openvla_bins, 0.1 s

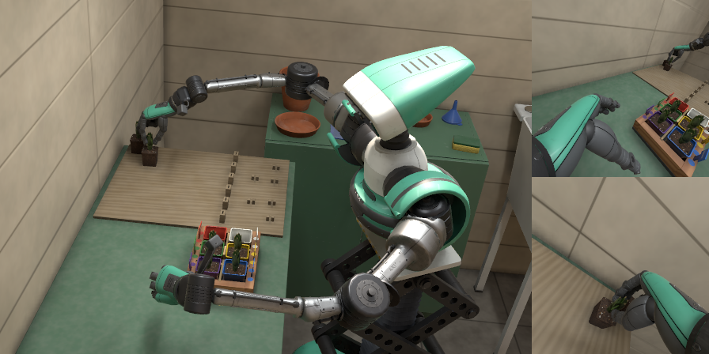R -350 -114 2069, -24 82 52, -97 -24 -5, 11, tips 15 33 125, 24 59 126, 6 60 125, -9 41 61, -21 40 56. L -169 231 1475, 23 30 93, 91 27 -31, 96, tips 15 12 123, 21 -106 124, 4 -106 125, -13 -107 122, -28 -104 102. Base. Camera 1964, 7 -85 -52

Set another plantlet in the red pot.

129 121 124 128 128 128 0 128 128 128 128 128 128 128 128 128 127 128 127 127 128 127 128 128 128 128 128 128 255 128 128 128 128 128 128 128 128 128 128 128 128 128 128 128 128 128 128
